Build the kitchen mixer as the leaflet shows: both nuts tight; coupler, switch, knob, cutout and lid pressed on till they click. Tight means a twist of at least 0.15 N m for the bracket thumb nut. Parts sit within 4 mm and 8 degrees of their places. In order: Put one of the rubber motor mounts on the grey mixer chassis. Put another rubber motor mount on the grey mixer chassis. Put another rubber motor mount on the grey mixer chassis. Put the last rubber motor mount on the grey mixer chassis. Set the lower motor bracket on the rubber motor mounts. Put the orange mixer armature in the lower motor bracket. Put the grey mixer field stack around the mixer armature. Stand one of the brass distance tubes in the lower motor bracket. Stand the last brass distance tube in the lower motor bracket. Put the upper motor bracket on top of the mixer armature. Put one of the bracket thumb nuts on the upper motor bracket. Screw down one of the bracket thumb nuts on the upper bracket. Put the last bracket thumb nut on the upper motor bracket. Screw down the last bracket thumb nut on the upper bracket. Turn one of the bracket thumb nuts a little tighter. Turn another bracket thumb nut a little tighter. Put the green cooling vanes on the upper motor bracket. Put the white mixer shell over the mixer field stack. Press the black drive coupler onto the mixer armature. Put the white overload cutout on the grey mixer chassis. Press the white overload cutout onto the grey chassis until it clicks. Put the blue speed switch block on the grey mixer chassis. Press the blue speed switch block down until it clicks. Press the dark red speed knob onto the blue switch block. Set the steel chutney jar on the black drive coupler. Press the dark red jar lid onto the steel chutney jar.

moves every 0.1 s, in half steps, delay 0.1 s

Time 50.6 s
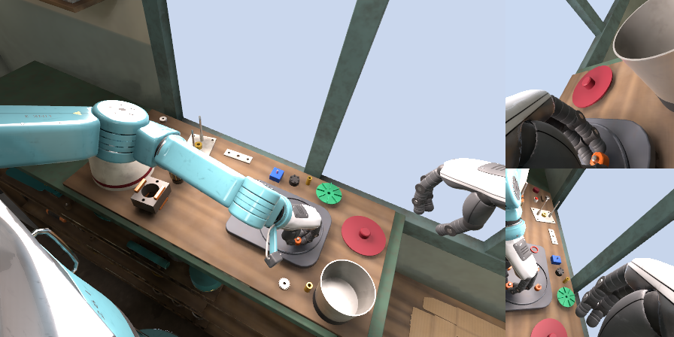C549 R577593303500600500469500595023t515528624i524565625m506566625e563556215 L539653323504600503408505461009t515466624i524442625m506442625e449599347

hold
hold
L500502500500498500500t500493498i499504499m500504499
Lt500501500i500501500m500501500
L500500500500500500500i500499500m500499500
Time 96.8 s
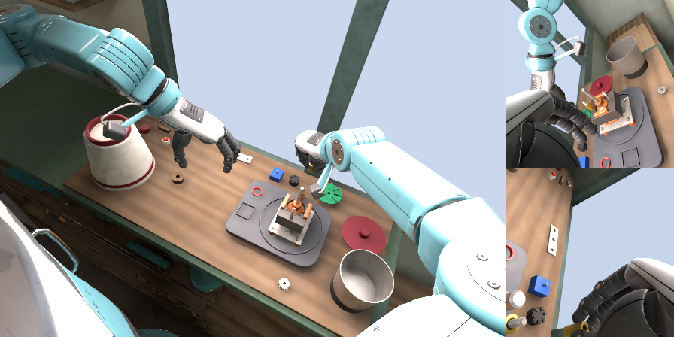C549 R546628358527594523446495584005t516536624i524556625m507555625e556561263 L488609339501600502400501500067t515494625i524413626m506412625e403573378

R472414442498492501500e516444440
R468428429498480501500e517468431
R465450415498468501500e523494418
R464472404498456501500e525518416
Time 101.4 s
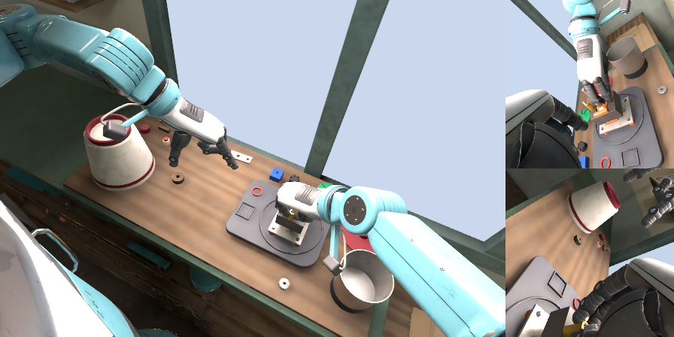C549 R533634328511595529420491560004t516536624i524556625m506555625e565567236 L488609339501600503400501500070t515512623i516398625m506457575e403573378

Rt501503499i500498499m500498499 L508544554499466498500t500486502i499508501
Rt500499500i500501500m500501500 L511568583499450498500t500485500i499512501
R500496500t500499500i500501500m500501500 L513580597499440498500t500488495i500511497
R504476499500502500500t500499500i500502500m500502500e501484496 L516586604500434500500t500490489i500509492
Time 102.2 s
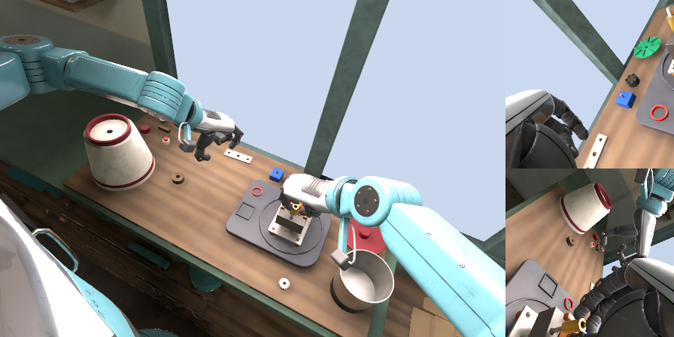C549 R536625327510596527423490563014t516533624i525564626m507559626e565562233 L493635371501600501423501436032t516486610i516420613m506457575e403587376

R597422449483538512500t499500500i499500500m500503500 L514570586502444499500t500496499
R599424448483538512500t500500501 L511558570502454499500t500500499i500501499
R597424449483538512500t500499501e492476456 L509544552502466499500t500497499i500505499m500500498
R591428451485536511500e492474471 L506524530501480497500t500499500i500502500m501500500
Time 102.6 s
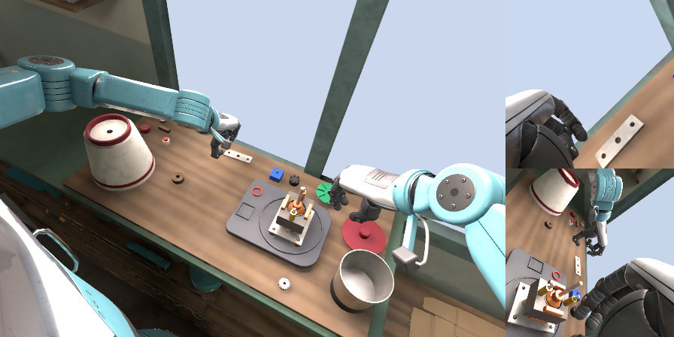C549 R556609316507599514443493582016t515531624i524562626m507562625e564557221 L495650389500600501455501411024t516480607i517425608m506457575e411594372

R584434455484534509500e493476479 Lt500498500i500502500
R571446461486528509500e495482491 L501500502t501493499i501506498m500500498
R558456470489522506500e494480496 Lt500501500i500501500m499500500
R533476485492512503500e499492503 Lt501501500i500498500
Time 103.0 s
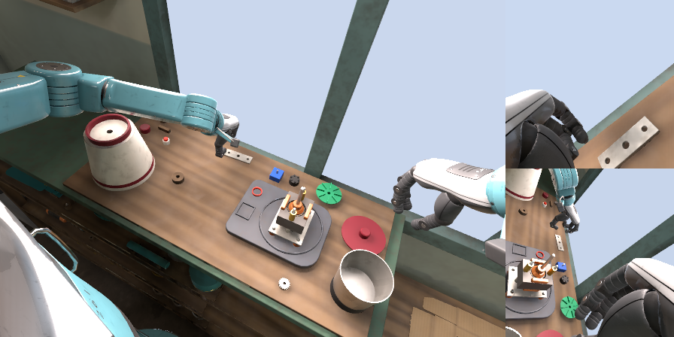C549 R573596306501600502464498593017t515531624i524562626m507563625e563553216 L496653392501600501463501407020t516478606i517430607m507457574e413595371

R511490496e498494501 Li499496501
R500500500500502500500e499500498 Lm500500501
hold
Lt499500500
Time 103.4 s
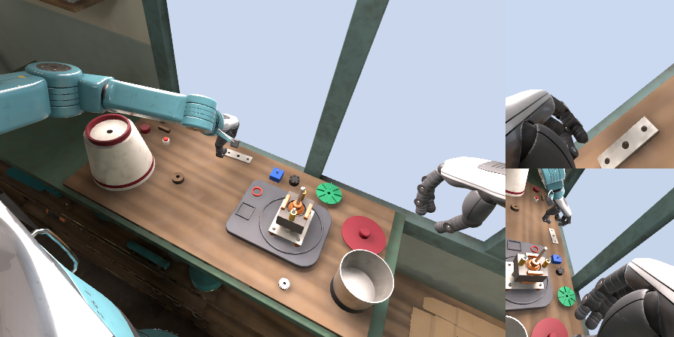C549 R577593304500600499470501595017t515531624i524562626m507563625e562551216 L496654392501600501463501407021t517479606i517428607m506457574e413596371

hold
R500500500 L511506501
L532516500
L542530501501502502500
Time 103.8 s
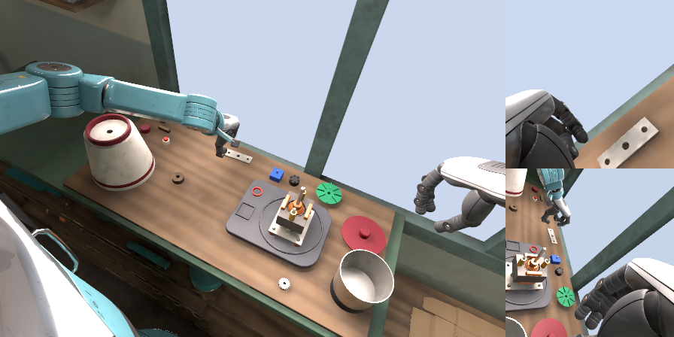C549 R577592304500600500470500595017t515531624i524562626m507563625e563551216 L497654393501600501463502407021t516479606i517428607m506457574e414596371

L538542500
L523546501
L508540499500500500500
L502526499
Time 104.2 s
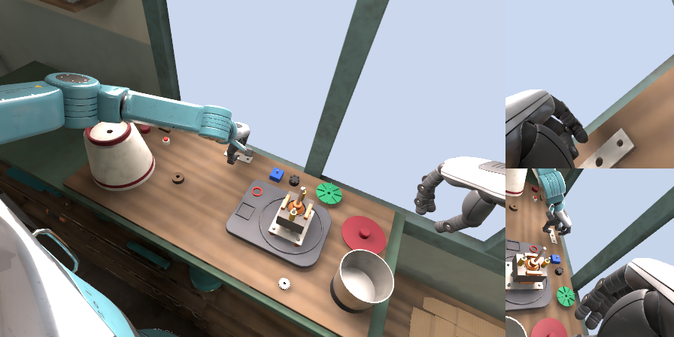C549 R577593304500600500470500595017t515531624i524562626m507563625e563551216 L504661393500600501462501408021t516479606i517428607m506457574e422599366

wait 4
Li500500501
L500502500
L500504500
hold
hold
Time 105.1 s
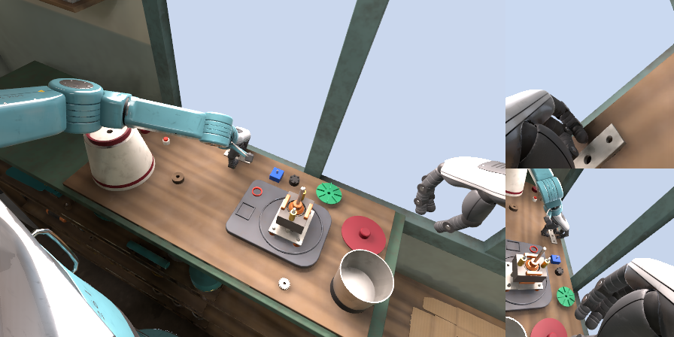C549 R577593304500600500470500595017t515531624i524562626m507563625e562551216 L504665393500600501462501408021t516479606i517428607m506457574e423601365

Lt501495500i501505500
hold
hold
Li500505500
Li500504500
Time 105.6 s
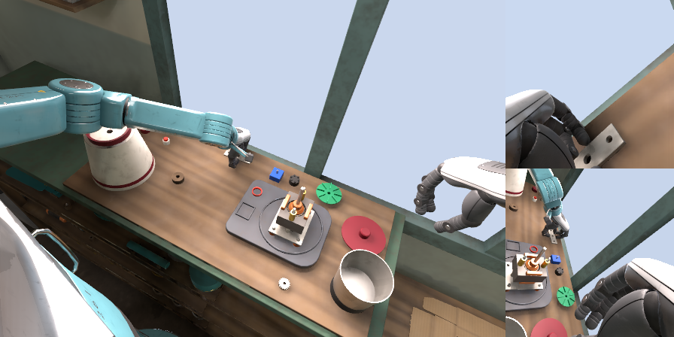C549 R577593304500600500470500595017t515531624i524562626m507563625e563551216 L504665393500600501462501408015t517475606i518432607m506457574e423601365

Lt500498500i500504500
Lt501497500i501504500
Lt501496500i501504500
Lt500499500i500501500
Lt500497499i500503499m500500498
L500496500m500500497
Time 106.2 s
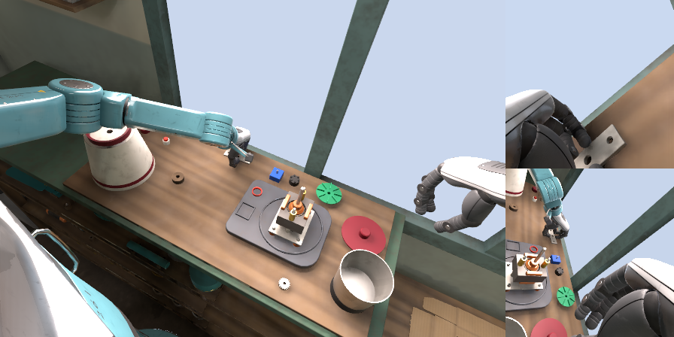C549 R577593304500600500470500595017t515531624i524562626m507563625e563551216 L504665393500600501462501408012t517473606i518436608m506457574e423601365

L500482500t500496499i500504499e499484509
L504458494500506500500i501505498m500500497
L511436482497516499500t500495498i501506498m500500497
L520428464495528497500
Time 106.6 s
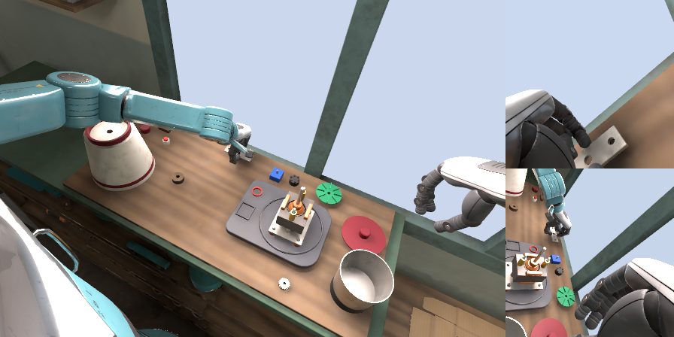C549 R577593304500600500470500595017t515531624i524562626m507563625e563552216 L505659392500600501459501409011t517472607i518436608m506457571e422598367

L527434449493542498500t500494497i501507497m501500497
L534444438493552498500
L537450433491556497500t501492497i502509496m500500497
L540452430491556497500e508472506
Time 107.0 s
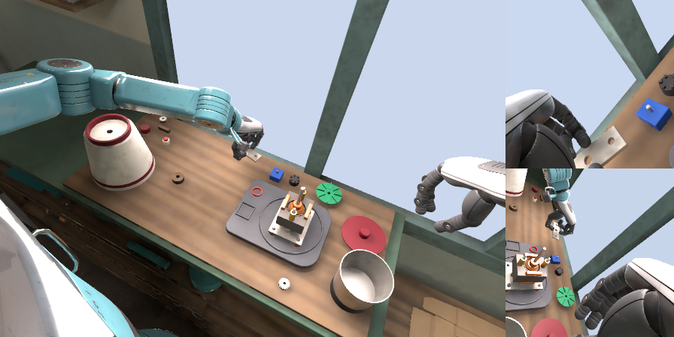C549 R577593304500600500470500595017t515531624i524562626m507563625e562552216 L511646380501600496433498426011t517472607i517435608m507457567e420593370

L540452430491558497500
L540452430491558497500t500490496i501510495m500499498
L541454432491558497500
L541454432491556497500
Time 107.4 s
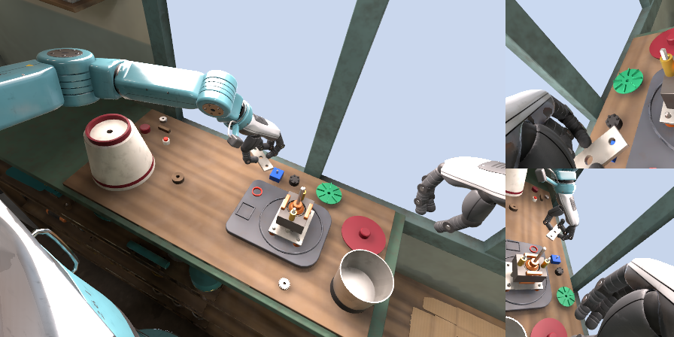C549 R577593304500600500470500595017t515531624i524562626m507563625e563551216 L520635364500599489407496465011t517472607i518436608m506456565e425587370

L540454430491556497500m500499498
L540452430491558497500
L540454430491558497500
L540456430492558496500
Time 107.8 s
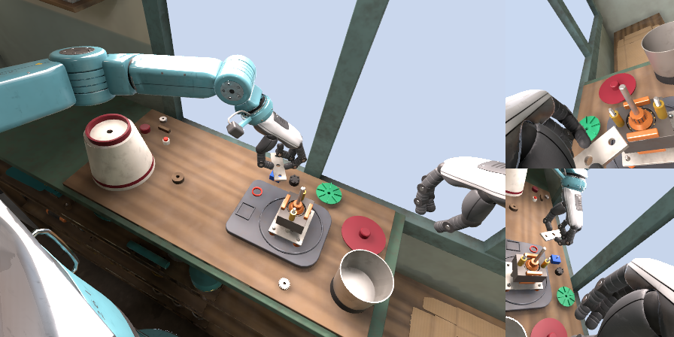C549 R577593304500600500470500595017t515531624i524562626m507563625e563551216 L527626350497599484400497500012t517472607i518436608m506455563e432584367

L540456430492558496500
L534468438492550496500
L528490451492540496500
L517504469495526497500
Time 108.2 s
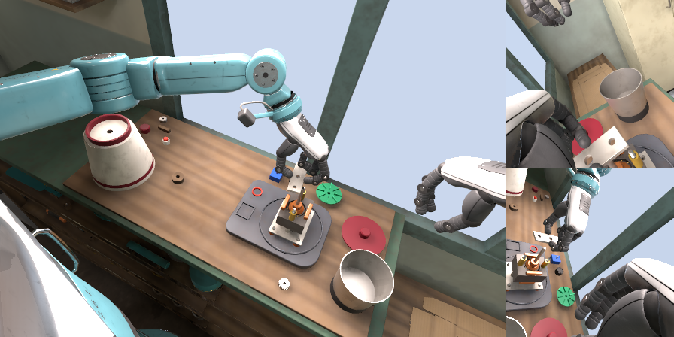C549 R577593304500600500470500595017t515531624i524562626m507563625e562551216 L535619337492598480407500538012t517472607i518436608m506455563e445582359

L508506487
L501502497
hold
hold
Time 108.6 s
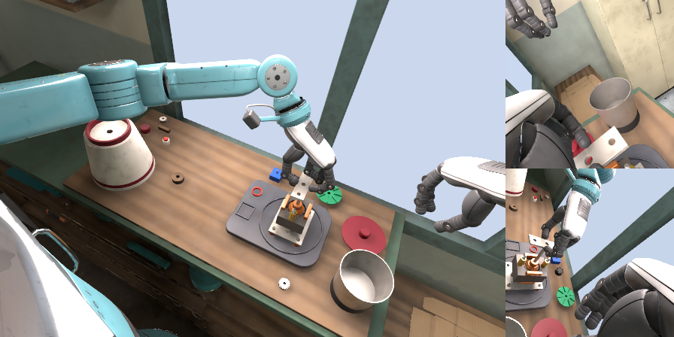C549 R577593304500600500470500595017t515531624i524562626m507563625e563551216 L536619334491597479411502545012t517472607i518436608m506455563e450582354

hold
hold
L503508501515502499500
L503514501525502500500
L502512499521502499500e501482504
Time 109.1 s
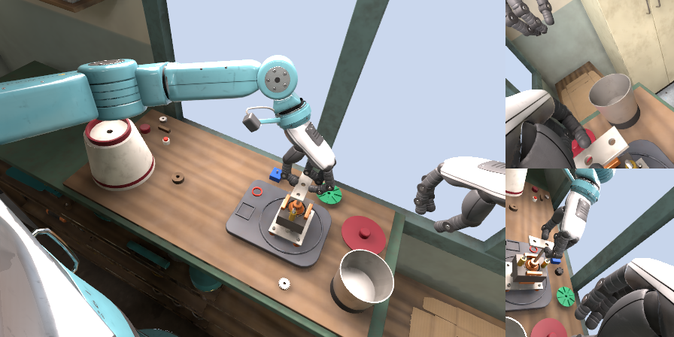C549 R577593304500600500470500595017t515531624i524562626m507563625e562551216 L536621334491599485411499546012t517472607i518436608m506455563e450581354

L503506501e499484504
L501506502e499490503
L500508500e499496503
hold
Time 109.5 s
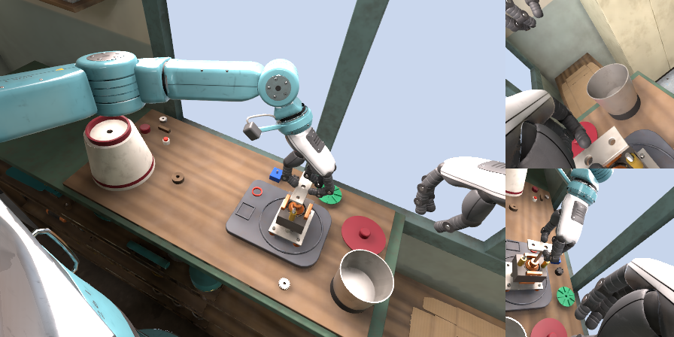C549 R577593304500600500470500595017t515531624i524562626m507563625e562551216 L537622335492599492411496546012t517472607i518436608m506455563e450579355

hold
L500500500
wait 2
L500514500
L500530500501498502500
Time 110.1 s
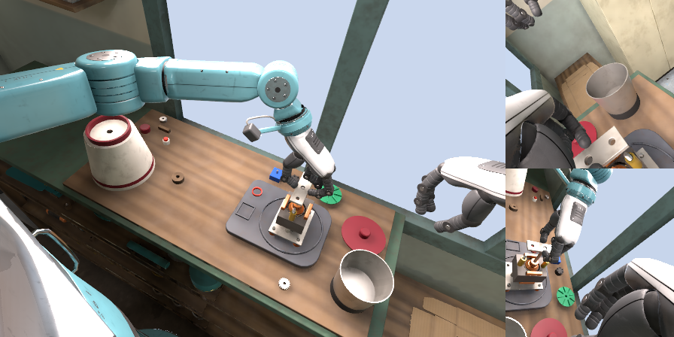C549 R577593304500600500470500595017t515531624i524562626m507563625e562551216 L537623334492599492411496546012t517472607i518436608m506455563e450579355

L500536500
L500532500503498501500
L500526500
L499516498
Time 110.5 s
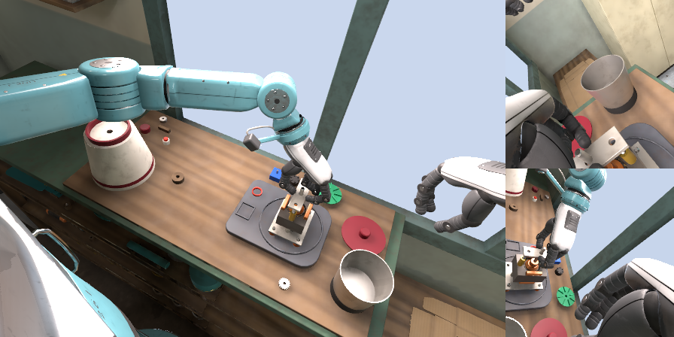C549 R577593304500600500470500595017t515531624i524562626m507563625e563551216 L537629335491599492411495545012t517472607i518436608m506455563e450582354

L500510500
hold
hold
hold
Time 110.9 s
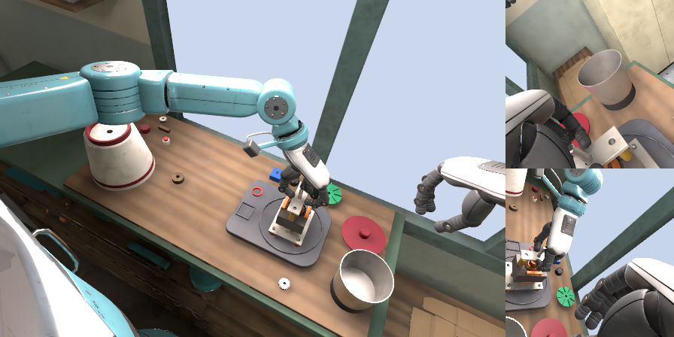C549 R577593304500600500470500595017t515531624i524562626m507563625e563551216 L537632334491599493411495545012t517472607i518436608m506455562e450583354

L500506500
L500512500e498498501
L500514500e499494503
L500510500e499492503
hold
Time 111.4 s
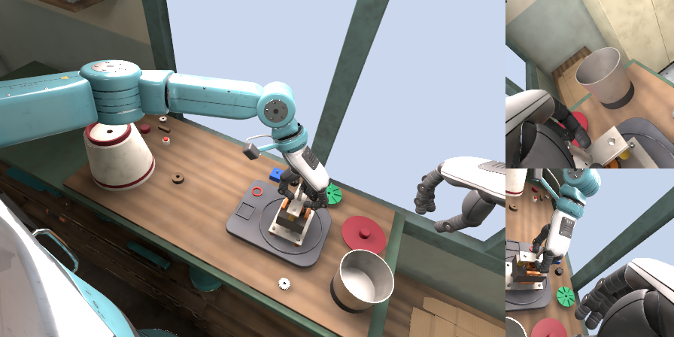C549 R577593304500600500470500595017t515531624i524562626m507563625e563551216 L537634334491599493411495545012t517472607i518436608m506455562e450583354

hold
hold
Lt500495497i501505498
Lt500499500i500501500
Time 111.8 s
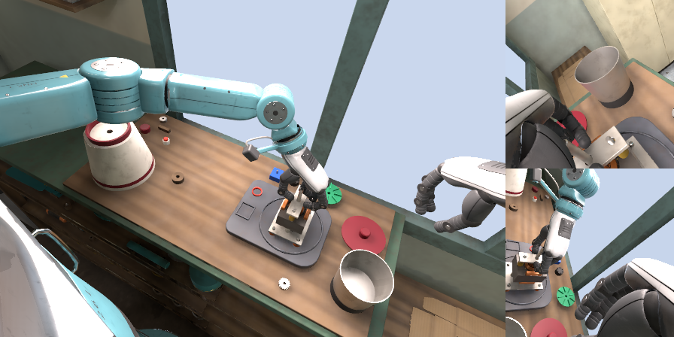C549 R577593304500600500470500595017t515531624i524562626m507563625e562551216 L537634334491599493411495545012t517472607i518436608m506455562e450582354

Lt500501500i500499500
L500494500t500502500i500498500
L500474500t500503501i500497500
L497450503t499504500i499497500
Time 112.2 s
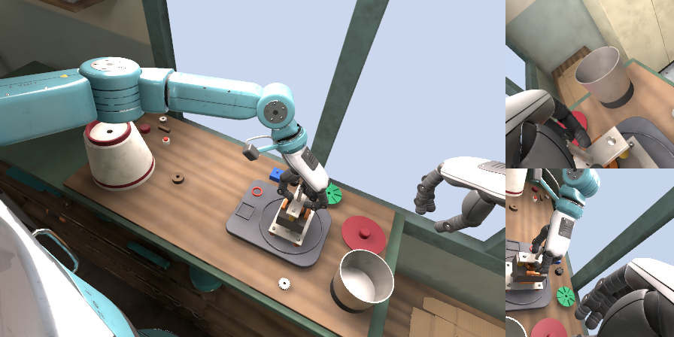C549 R577593304500600500470500595017t515531624i524562626m507563625e563551216 L537633334491599493411495545014t517473607i518434608m506455562e450582354

L477438520500496500500i499495500m500501504
L455442542500492500500m500502507
L428472568501490497500t500500499m500501508e418488565
L408506585501488497500t500500499i500501499m500500507e399502570
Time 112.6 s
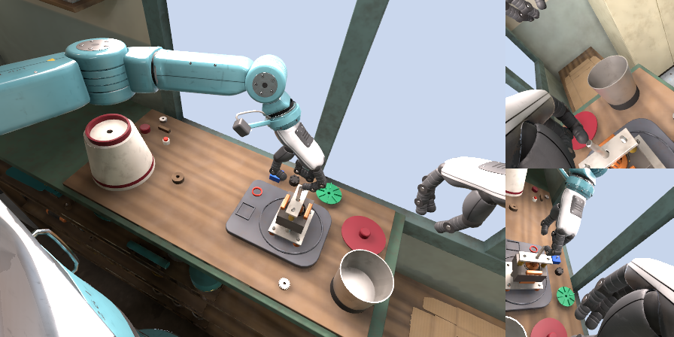C549 R577593304500600500470500595017t515531624i524562626m507563625e562551216 L528622342492599493409496540020t517477607i516428608m506457569e440576364

L398526593501486497500m500500505e388512563
L400532592502486499500
L400532592502486499500
L400532592502486499500m500500501
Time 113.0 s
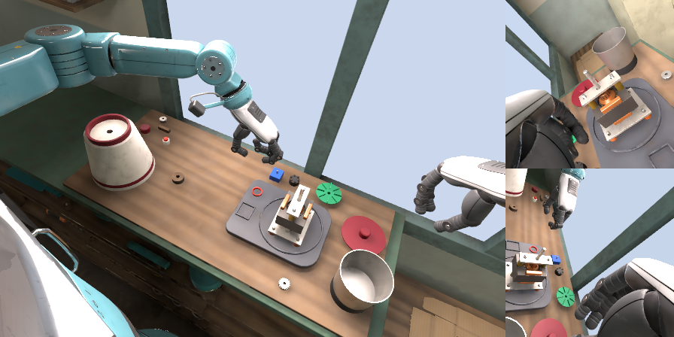C549 R577593304500600500470500595017t515531624i524562626m507563625e562551216 L510627359494600494405497532019t517477606i517429608m506457574e422578373

L400530592502486499500
L402532592504486499500e402506509
L401532590504486499500e406502504
L401530590502486499500e413504497
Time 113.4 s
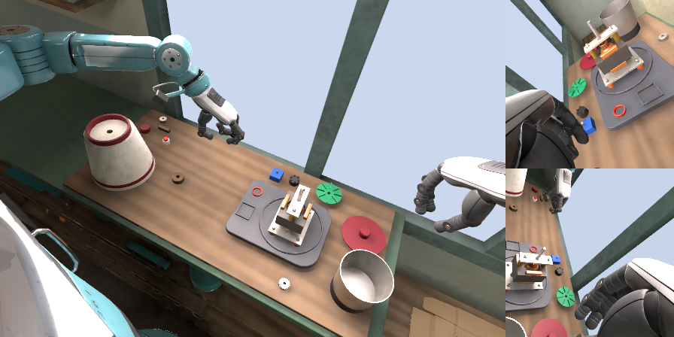C549 R577593304500600500470500595017t515531624i524562626m507563625e562551216 L487634381497600496402498521019t517477606i517429608m506457574e395582377

L400532592502486499500e422508492
L400532592503486497500e429506490
L402532592503486497500e437504487
L402532592504486499500
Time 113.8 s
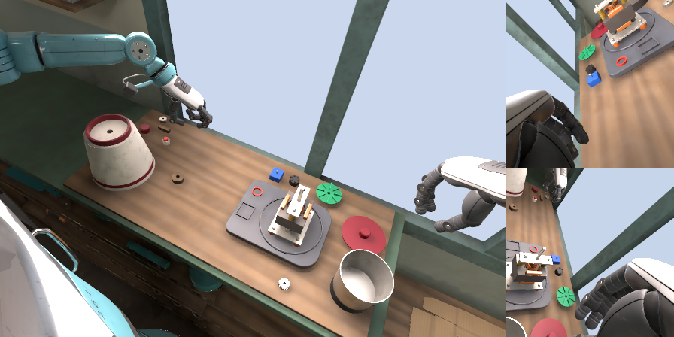C549 R577593304500600500470500595017t515531624i524562626m507563625e562551216 L469640398499600497401499512019t517477606i517429608m506457574e383583376

L402530592502486499500
L403530589502486499500
L411528582504486499500
L421524573504488499500
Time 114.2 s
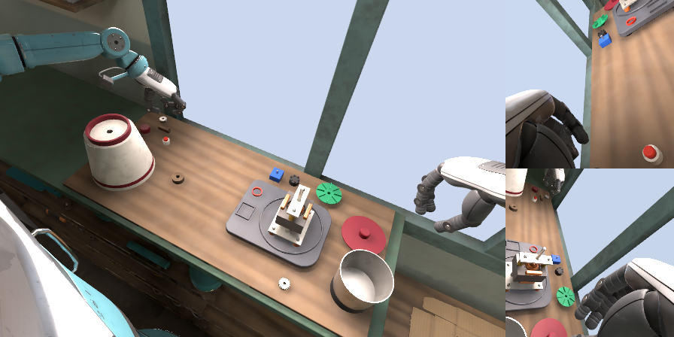C549 R577593304500600500470500595017t515531624i524562626m507563625e562551216 L448646417500600498400500502019t517477606i517429608m506457574e374584373

L437520557502490499500
L451516544502494499500
L473510526502496499500
hold
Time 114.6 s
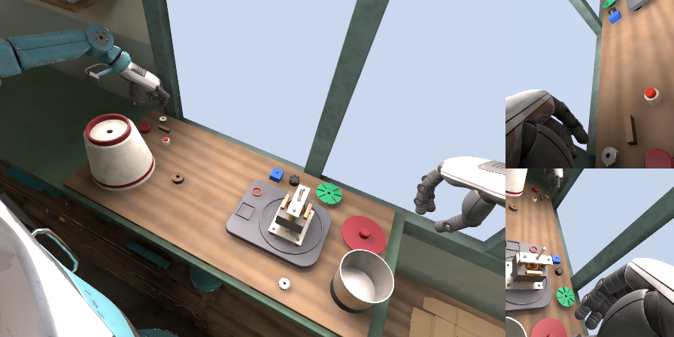C549 R577593304500600500470500595017t515531624i524562626m507563625e562551216 L436650428502600500400502496019t517477606i517429608m506457574e373587372

hold
hold
hold
L519518500
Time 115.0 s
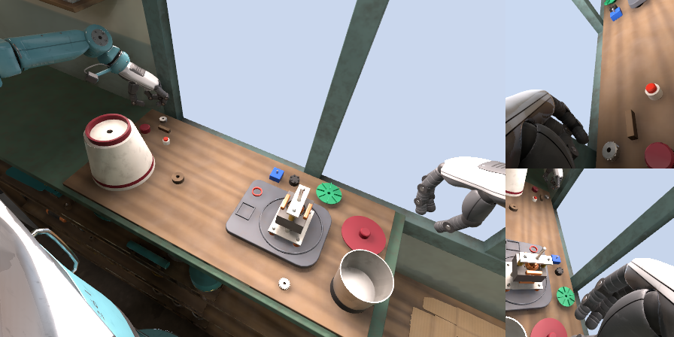C549 R577593304500600500470500595017t515531624i524562626m507563625e562551216 L436650429502600500400502495019t517477606i517429608m506457574e374587372

L536536501e536512507
L538552500499500503500
L528554501
L515550499
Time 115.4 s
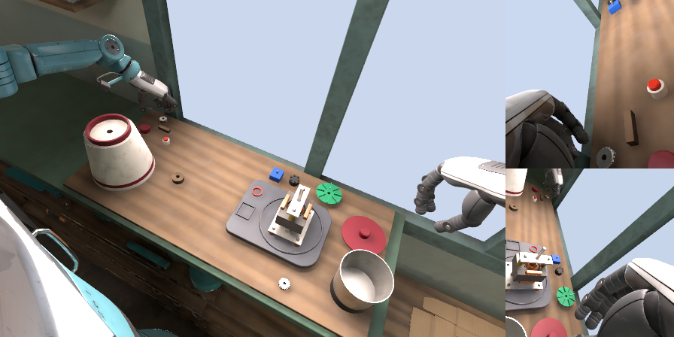C549 R577593304500600500470500595017t515531624i524562626m507563625e562551216 L442658429501600500400501495019t517477606i517429608m506457574e380589373

L506538498
L500522500
L500508500
hold
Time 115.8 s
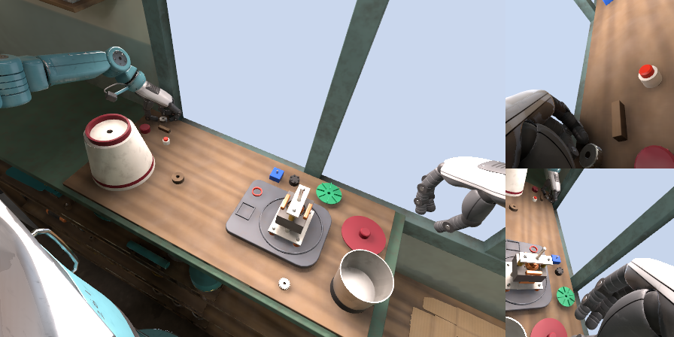C549 R577593304500600500470500595017t515531624i524562626m507563625e562551216 L443665428501600500400501495019t517477606i517429608m506457574e385594373

hold
Lt501495500i501505500
hold
hold
Li500505500
